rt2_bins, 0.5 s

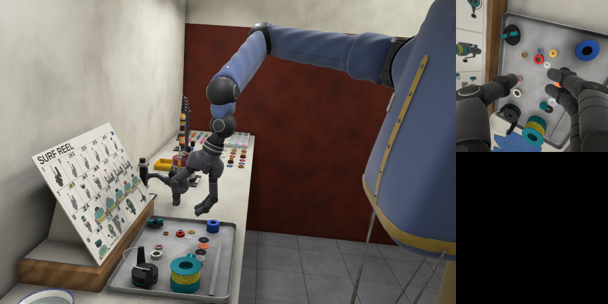R 650 -167 123, 32 10 -94, -90 -28 -34, 48, tips 0 -36 177, 15 35 178, -15 35 178. Base. Camera 376 808 578, 16 -95 -27, -98 -18 7

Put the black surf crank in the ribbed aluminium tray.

0 156 53 163 147 66 105 175 128 128 128 128 128 128 128 128 128 128 128 128
